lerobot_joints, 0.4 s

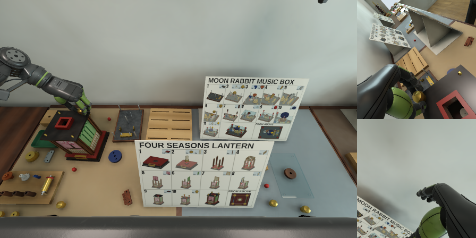R joints 116 48 -73 83 82 -98 32, 530 -288 571, -1 0 -100, 100 0 -1, 96, tips 15 -12 123, 21 106 124, 4 106 125, -13 107 122, -28 104 102. L joints 80 65 -88 73 125 -81 -93, 459 376 217, 1 0 -100, 9 100 0, 18, tips 16 -29 124, 24 -61 125, 6 -62 125, -10 -43 56, -22 -42 51. Torso joints 475. Base. Head 0 55. Camera 96 2 683, 57 0 -82, 0 -100 0
{"right_j1.pos": 115.8, "right_j2.pos": 48.5, "right_j3.pos": -73.0, "right_j4.pos": 82.6, "right_j5.pos": 81.6, "right_j6.pos": -97.6, "right_j7.pos": 32.3, "right_grip.pos": 100, "right_thumb_x.pos": 15.0, "right_thumb_y.pos": -12.1, "right_thumb_z.pos": 123.1, "right_index_x.pos": 21.1, "right_index_y.pos": 105.7, "right_index_z.pos": 124.2, "right_middle_x.pos": 4.0, "right_middle_y.pos": 106.4, "right_middle_z.pos": 125.3, "right_ring_x.pos": -12.5, "right_ring_y.pos": 106.7, "right_ring_z.pos": 121.6, "right_little_x.pos": -28.1, "right_little_y.pos": 104.4, "right_little_z.pos": 102.2, "left_j1.pos": 80.0, "left_j2.pos": 65.1, "left_j3.pos": -88.4, "left_j4.pos": 73.0, "left_j5.pos": 125.5, "left_j6.pos": -81.1, "left_j7.pos": -92.9, "left_grip.pos": 18, "left_thumb_x.pos": 15.9, "left_thumb_y.pos": -29.0, "left_thumb_z.pos": 124.2, "left_index_x.pos": 24.4, "left_index_y.pos": -61.3, "left_index_z.pos": 125.4, "left_middle_x.pos": 5.9, "left_middle_y.pos": -61.8, "left_middle_z.pos": 125.3, "left_ring_x.pos": -10.2, "left_ring_y.pos": -43.2, "left_ring_z.pos": 55.9, "left_little_x.pos": -22.1, "left_little_y.pos": -41.9, "left_little_z.pos": 51.1, "t1.pos": 475.2, "forward.pos": 0.0, "left.pos": 0.0, "turn_left.pos": 0.0, "pan.pos": 0.1, "tilt.pos": 55.0}

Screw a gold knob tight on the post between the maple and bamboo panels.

{"right_j1.pos": 116.2, "right_j2.pos": 48.2, "right_j3.pos": -72.9, "right_j4.pos": 82.2, "right_j5.pos": 81.7, "right_j6.pos": -98.0, "right_j7.pos": 32.2, "right_grip.pos": 100, "right_thumb_x.pos": 14.9, "right_thumb_y.pos": -12.0, "right_thumb_z.pos": 123.1, "right_index_x.pos": 21.1, "right_index_y.pos": 105.6, "right_index_z.pos": 124.3, "right_middle_x.pos": 3.9, "right_middle_y.pos": 106.3, "right_middle_z.pos": 125.3, "right_ring_x.pos": -12.6, "right_ring_y.pos": 106.7, "right_ring_z.pos": 121.6, "right_little_x.pos": -28.2, "right_little_y.pos": 104.3, "right_little_z.pos": 102.2, "left_j1.pos": 84.8, "left_j2.pos": 50.2, "left_j3.pos": -93.9, "left_j4.pos": 59.1, "left_j5.pos": 117.5, "left_j6.pos": -106.8, "left_j7.pos": -132.9, "left_grip.pos": 3, "left_thumb_x.pos": 14.5, "left_thumb_y.pos": -38.5, "left_thumb_z.pos": 121.7, "left_index_x.pos": 23.4, "left_index_y.pos": -56.3, "left_index_z.pos": 124.0, "left_middle_x.pos": 5.8, "left_middle_y.pos": -56.9, "left_middle_z.pos": 123.2, "left_ring_x.pos": -10.7, "left_ring_y.pos": -42.6, "left_ring_z.pos": 55.6, "left_little_x.pos": -21.7, "left_little_y.pos": -41.9, "left_little_z.pos": 51.1, "t1.pos": 471.7, "forward.pos": -0.1, "left.pos": -0.2, "turn_left.pos": 0.0, "pan.pos": -0.1, "tilt.pos": 54.9}
